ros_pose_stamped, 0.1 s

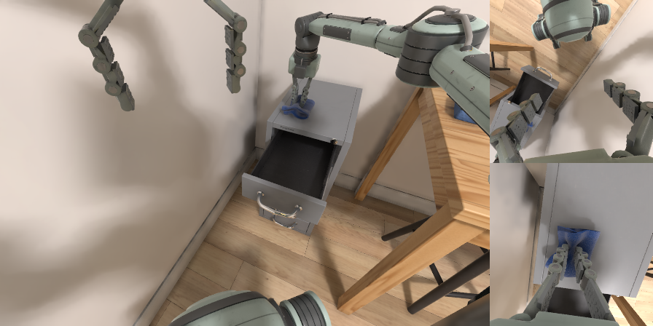R 741 -439 662, 12 -13 -98, -72 -69 0, 13. L 406 -39 915, 0 0 -100, 0 100 0, 116. Camera 145 -27 1050, 67 -23 -71, -33 -94 0
right_pose: {position: {x: 0.7410, y: -0.4389, z: 0.6618}, orientation: {x: 0.916, y: -0.390, z: 0.081, w: 0.035}}
right_gripper: {position: 0.0133}
left_pose: {position: {x: 0.4064, y: -0.0389, z: 0.9150}, orientation: {x: -0.001, y: 1.000, z: -0.001, w: 0.000}}
left_gripper: {position: 0.1160}

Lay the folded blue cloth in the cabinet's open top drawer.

right_pose: {position: {x: 0.7229, y: -0.4271, z: 0.6928}, orientation: {x: 0.918, y: -0.391, z: 0.067, w: 0.032}}
right_gripper: {position: 0.0076}
left_pose: {position: {x: 0.4064, y: -0.0388, z: 0.9470}, orientation: {x: -0.001, y: 1.000, z: 0.000, w: 0.001}}
